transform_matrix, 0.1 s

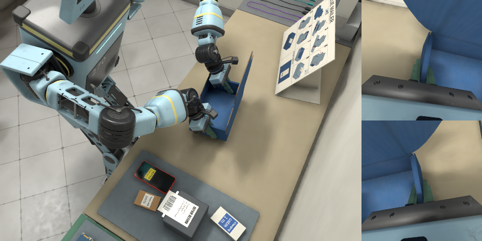R 591 -53 47, 56 3 -82, 5 -100 0, 9. L 579 183 48, 57 2 -82, 4 -100 0, 9. Base. Camera 735 -646 1072, -24 49 -84, 91 41 -2
right matrix: 0.824 0.051 0.565 0.591 0.042 -0.999 0.029 -0.053 0.565 0.000 -0.825 0.047; gripper: 0.009
left matrix: 0.822 0.042 0.567 0.579 0.034 -0.999 0.024 0.183 0.568 0.000 -0.823 0.048; gripper: 0.009
base: 0.000 0.000 0.000

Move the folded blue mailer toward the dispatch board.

right matrix: 0.824 0.057 0.564 0.591 0.048 -0.998 0.031 -0.053 0.565 0.002 -0.825 0.047; gripper: 0.000
left matrix: 0.822 0.047 0.567 0.579 0.038 -0.999 0.028 0.183 0.568 -0.001 -0.823 0.047; gripper: 0.000
base: 0.007 -0.034 0.040
